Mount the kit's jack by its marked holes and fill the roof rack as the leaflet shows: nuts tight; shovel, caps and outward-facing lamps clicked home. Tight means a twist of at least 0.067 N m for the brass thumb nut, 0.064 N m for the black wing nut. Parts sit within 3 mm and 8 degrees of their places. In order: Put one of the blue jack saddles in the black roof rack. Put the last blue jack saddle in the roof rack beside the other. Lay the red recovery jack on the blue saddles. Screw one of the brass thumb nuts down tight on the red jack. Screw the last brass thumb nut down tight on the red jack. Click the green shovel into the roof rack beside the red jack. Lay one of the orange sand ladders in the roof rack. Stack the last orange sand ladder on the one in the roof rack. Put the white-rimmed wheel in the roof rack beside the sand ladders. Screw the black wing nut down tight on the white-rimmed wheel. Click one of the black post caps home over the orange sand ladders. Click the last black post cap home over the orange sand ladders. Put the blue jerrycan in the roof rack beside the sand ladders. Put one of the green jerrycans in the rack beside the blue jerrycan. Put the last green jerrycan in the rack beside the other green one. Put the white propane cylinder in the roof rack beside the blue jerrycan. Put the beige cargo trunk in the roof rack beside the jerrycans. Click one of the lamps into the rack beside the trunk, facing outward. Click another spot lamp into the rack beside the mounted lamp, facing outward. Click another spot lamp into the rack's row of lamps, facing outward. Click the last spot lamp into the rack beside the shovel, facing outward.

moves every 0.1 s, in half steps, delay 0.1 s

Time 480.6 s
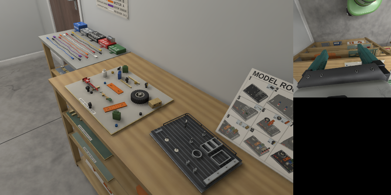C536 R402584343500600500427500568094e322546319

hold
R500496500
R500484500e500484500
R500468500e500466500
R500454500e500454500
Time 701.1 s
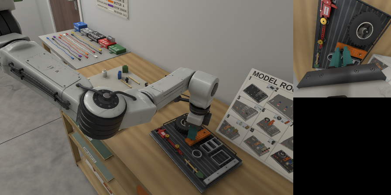C536 R546645387500600500544500590012e475576339

R500508500
R498508499
R498510499
R500512500
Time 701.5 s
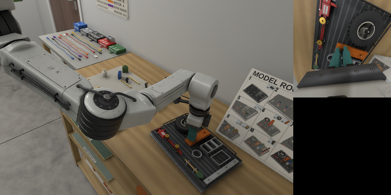C536 R546647387500600500544500590012e475577340

R499510502
R499510502
hold
R499510502
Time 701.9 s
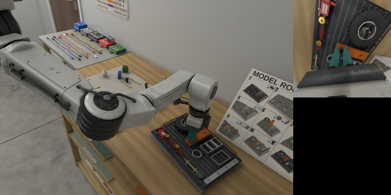C536 R546648387500600500544500590012e475577340

hold
hold
R499504502
R499500502500500500510
R499498502500500500508
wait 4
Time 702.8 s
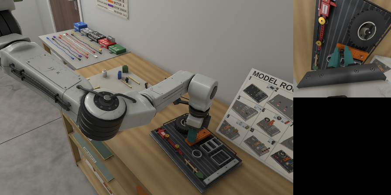C536 R546648387500600499544500590021e475578340

hold
hold
R498478499e499484492
R495454503500498500506e501474487
R474438517500484500500e497470479
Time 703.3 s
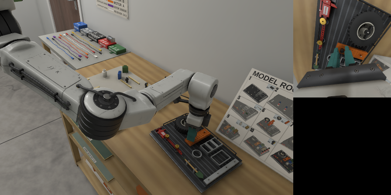C536 R545645387500600500544500590020e475576339

R450442539502466501500e493472475
R420464558502448501500e490484475
R400488572500434500500e489498482
R389502581500428500500e492504491
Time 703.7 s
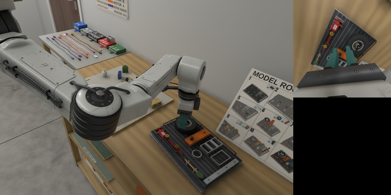C536 R533636396500600500517500599026e474571334

R388504582499428502500e500500500
R388504582500426503500
R388504582500426503500
R388504582502426501500e517502529
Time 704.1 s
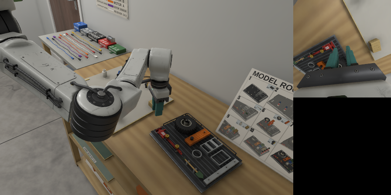C536 R509636412500600500465500594026e473572334

R388504582502428501500e524500540
R389502581500428500500e530500550
R387502580500428500500e532502563
R389502581500428500500e535504576
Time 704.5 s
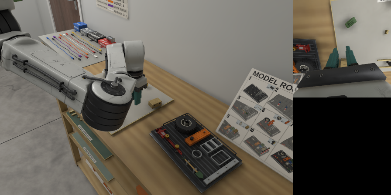C536 R485637429501600500422501563026e478572342

R389502581500428503500e535504587
R389504581500428503500e533506601
R389502581500428500500e530504614
R389504581500428500500e523506622
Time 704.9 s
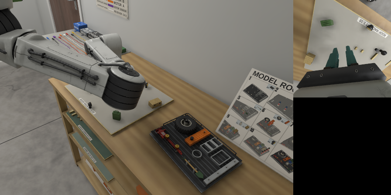C536 R462637446500600500401500515026e485573360

R389504581502428501500e513506631
R390506579502428501500e503506636
R397510575500432500500e493506635
R427516553500452500500
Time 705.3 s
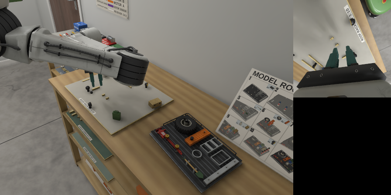C536 R438639462500600500407500462026e487574388

R461520527502474501500
R486516509
hold
hold
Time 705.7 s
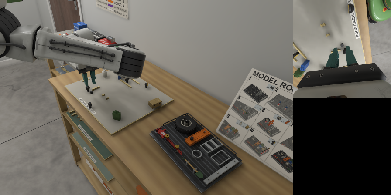C536 R430642467500600500415500447026e485576402

hold
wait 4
R500512500
R500526500
R500542500
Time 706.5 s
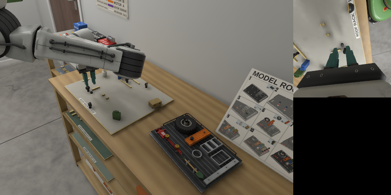C536 R430643468500600500415500447026e485577401

R500550500
R500544500
R501534498
R501524498
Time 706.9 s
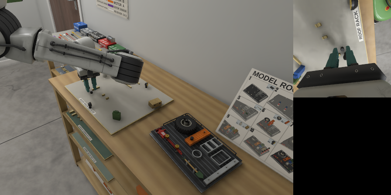C536 R430652468500600500415500447026e483582401

R500516500500500500480
R500508500
R498504499
hold
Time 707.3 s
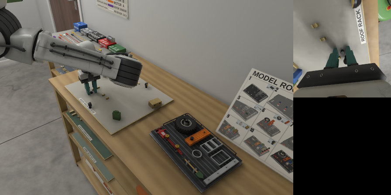C536 R430656468500600500415500447026e482584400

hold
hold
hold
hold
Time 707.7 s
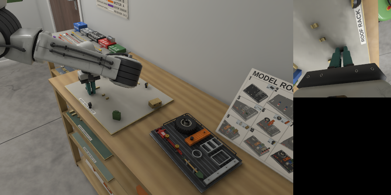C536 R430656467500600500415500447012e482584400

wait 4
R500476500
R500450500e512468505
R505426497
R518416492
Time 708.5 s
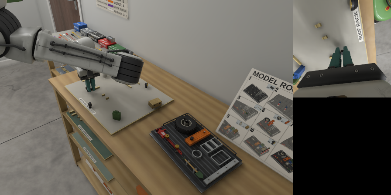C536 R430650467500600500415500447012e483581401

R556432469
R594458444
R619480429
R623492427e505454376
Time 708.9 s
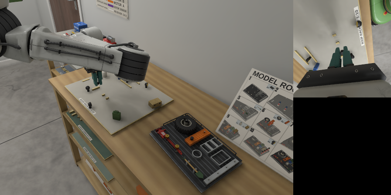C536 R445637460500600500415500447012e488571389

R626498427498498499500
R626498427
R627496428
R627496428500500500500
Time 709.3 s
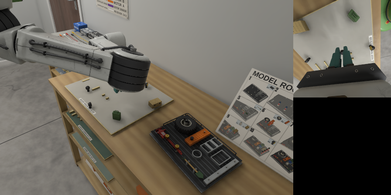C536 R471637445500600500416500446012e488562364

R627496425e480468432
R626496427e482470447
R627494428e484474457
R626496427
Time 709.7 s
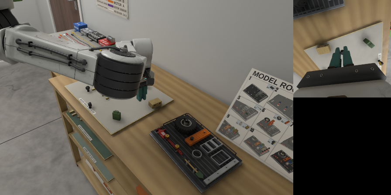C536 R499636430500600500416500446012e484556349

R626496427500498500500
R626496427
R626496427e500494500
R626496427e507494514
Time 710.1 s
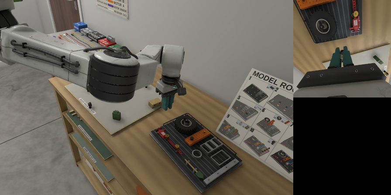C536 R526635415499600500416499445012e482554344

R627494428e510502525
R622498431500498497500e518508540
R607518439
R585538452
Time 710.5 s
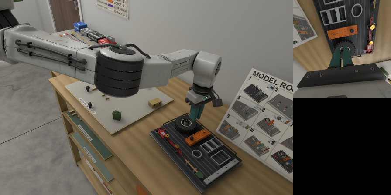C536 R552635400499600501417500445012e484555349

R548548473
R519542490
R503526500
hold
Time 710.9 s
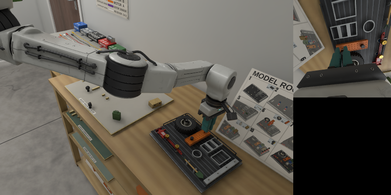C536 R561644395500600500417500445012e487562358

hold
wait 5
R500502500
R500506500
R500508500
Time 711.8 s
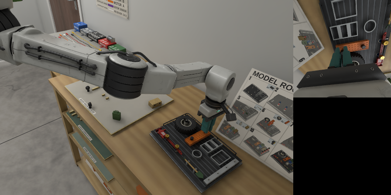C536 R561645395500600500417500445012e486563358

R500506500
R500504500
R500506500
R500508500
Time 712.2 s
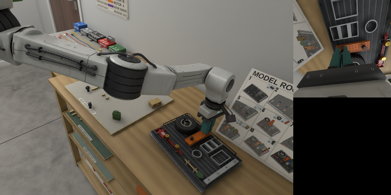C536 R561646395500600500417500445012e486563359

R499510502
R499512502
R500512500
R500510500
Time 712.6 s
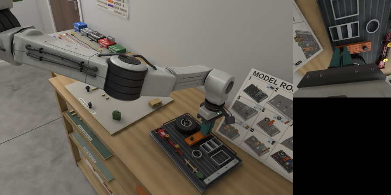C536 R561648396500600500417500445012e486565360

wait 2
R500504500
R500500500500500500510
R500498500500500500508
hold
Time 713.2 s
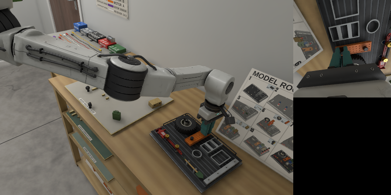C536 R561648395500600500417500445012e486565360

hold
hold
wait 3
R500476500e502480494
R496452505500502500530e502464486
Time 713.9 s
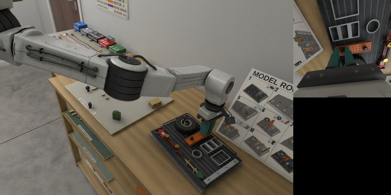C536 R561648395500600500417500445020e486565360

R478438526500514500500
R454442553500530500500
R432464581500544500500e497470482
R416488599500554500500e500482494
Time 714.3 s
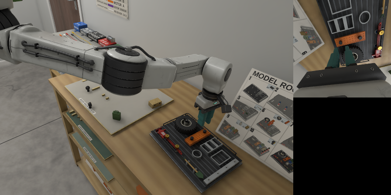C536 R556637401500600500411500454026e486557355

R408502608499560502500e505494512
R405504608500562503500e509502524
R408502608502560501500e509506529
R408504608502560501500e511510539
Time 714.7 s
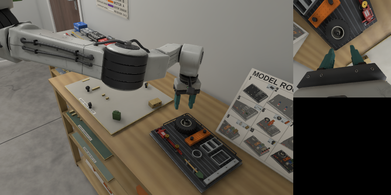C536 R537636422500600499400500493050e487555356

R408502611500560500500e512510547
R408502611500562500500e512516559
R406504609502562501500e511518566
R408502608502560501500e509522572
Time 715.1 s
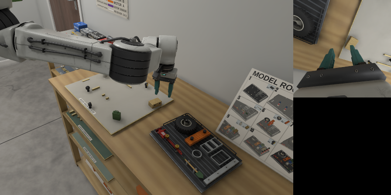C536 R518637445500600500407500536050e489557366

R408502608500560500500e507522580
R408504608500562500500e503522591
R408502608500562500500e498522597
R406502609502560501500e491526601
